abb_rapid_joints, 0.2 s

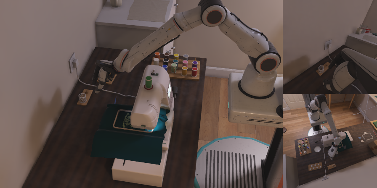R joints -14 42 87 129 -42 -33, 831 78 892, 41 18 -89, 41 -91 0, 29, tips 21 32 177, 22 102 178, 9 61 105, -14 57 93, -30 55 85. Torso joints 513. Base. Camera 372 1436 2060, 13 -75 -65, -99 -16 0
MoveAbsJ [-13.6,41.7,86.6,128.8,-42.3,-33.0], vmax, fine, tool0;
g_MoveTo 28.6;
Set_thumb [21.1,31.8,176.6];
Set_index [21.7,102.0,178.1];
Set_middle [9.0,61.4,105.5];
Set_ring [-13.9,57.2,93.4];
Set_little [-30.3,55.5,84.8];
Set_torso [513.4];
Set_base [0.0,0.0,0.0];

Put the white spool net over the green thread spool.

MoveAbsJ [-11.3,48.0,81.4,124.0,-39.3,-30.0], vmax, fine, tool0;
g_MoveTo 28.9;
Set_thumb [21.5,32.3,176.7];
Set_index [21.1,101.2,178.0];
Set_middle [8.9,61.4,105.6];
Set_little [-30.1,55.5,84.4];
Set_base [0.0,0.2,0.0];
